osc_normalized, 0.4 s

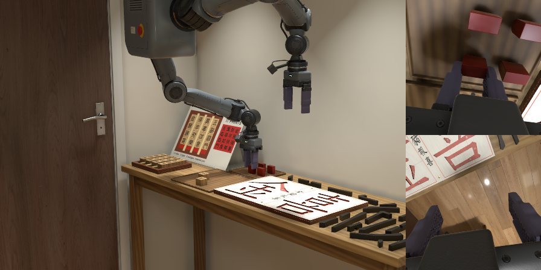R 325 -399 382, 0 0 -100, 0 -100 0, 94. L 466 180 43, 0 0 -100, 24 -97 0, 32. Base. Camera -797 -2146 692, 40 90 -19, 91 -41 -2

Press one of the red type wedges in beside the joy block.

[0.000, 0.000, 0.000, 0.000, 0.000, 0.000, -1.00, -0.004, 0.003, 0.074, 0.000, 0.000, 0.000, 1.00, 0.000, 0.000, 0.000]
